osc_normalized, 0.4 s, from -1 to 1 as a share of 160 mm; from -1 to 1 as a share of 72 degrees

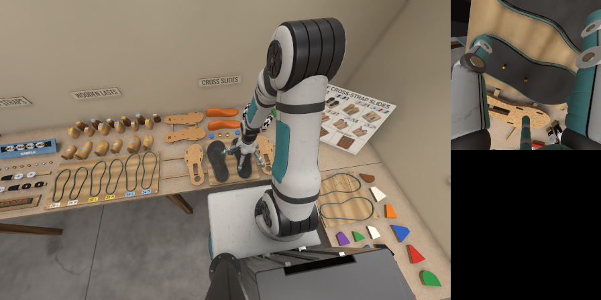R 409 12 62, 0 0 -100, 88 -47 0, 158, tips 0 -90 147, 111 -36 131, 52 72 147, -53 72 147, -109 -35 132. Base. Camera 7 177 862, 49 -7 -87, -15 -99 0

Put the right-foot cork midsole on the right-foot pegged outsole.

[0.020, -0.069, 0.063, -0.001, 0.001, -0.081, -0.85, 0.000, 0.076, 0.001, 0.000, 0.000, 0.000, -0.032, -0.040, 0.000, 0.033, -0.042, 0.001, 0.000, 0.000, 0.000, 0.000, 0.000, 0.000]
